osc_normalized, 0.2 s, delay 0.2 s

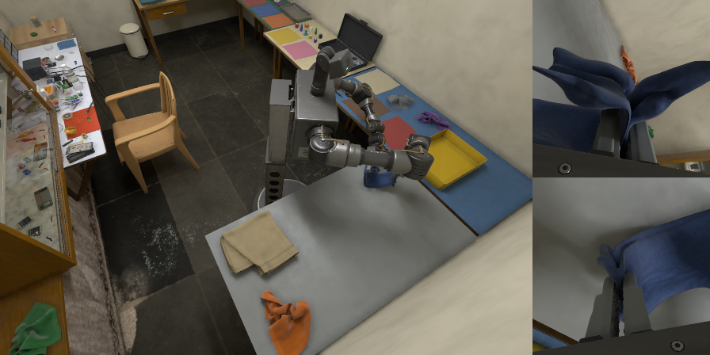R 551 -114 859, 0 1 -100, -99 12 0, 6. L 400 -103 899, -31 -94 -13, -50 4 87, 5. Base. Camera -115 -977 2038, -3 56 -83, 100 7 1

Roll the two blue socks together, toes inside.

[-0.013, -0.018, 0.011, 0.000, -0.001, -0.044, 0.91, 0.003, 0.001, -0.002, 0.058, 0.186, 0.045, 0.91, 0.000, 0.000, 0.000]
